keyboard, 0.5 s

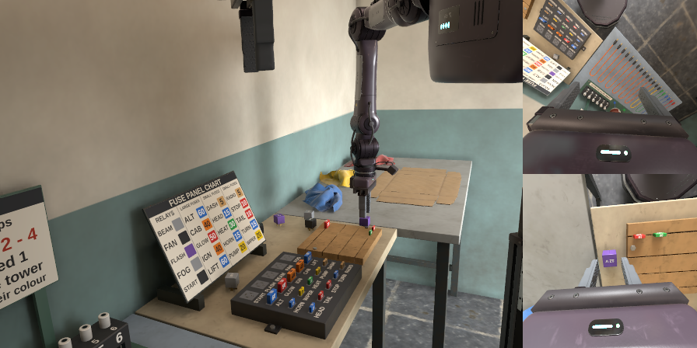R 308 441 1235, 0 100 0, -47 0 -88, 42. L -5 -18 536, 0 100 0, 16 0 -99, 110. Base. Camera 498, -1 24 97, 100 5 0

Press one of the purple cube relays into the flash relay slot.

R> f14
